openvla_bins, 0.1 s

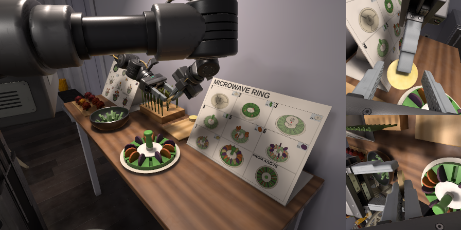R 3 -73 820, -52 46 72, 57 82 -12, 6. L -13 -77 833, 72 59 -38, -64 35 -68, 60. Base. Camera 497, -4 -90 -43

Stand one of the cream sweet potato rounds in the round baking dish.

128 130 121 127 127 119 14 127 126 134 131 124 132 138 128 128 128
